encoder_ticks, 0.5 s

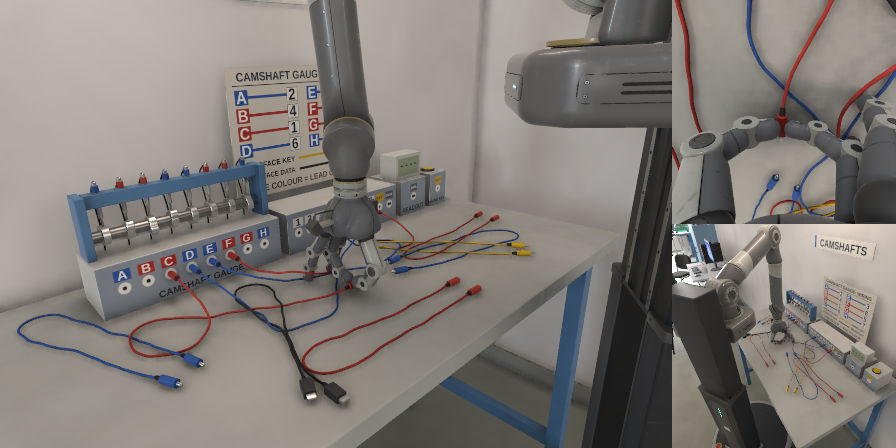R joints 6 58 -2 127 -16 -7 45, 411 -55 868, 0 0 -100, 84 -54 1, 4, tips 0 -17 159, 30 96 176, 0 11 160, -30 96 176. Torso joints 985. Base. Camera 230 698 1255, 25 -91 -33, -97 -25 -4
2120,2713,2022,3491,1867,1973,2556,4,0,-17,159,30,96,176,0,11,160,-30,96,176,985,0,0,2048

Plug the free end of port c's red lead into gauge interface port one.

2124,2723,2024,3481,1863,1978,2555,0,0,-4,151,30,95,177,0,-8,148,-30,95,177,985,0,0,2048
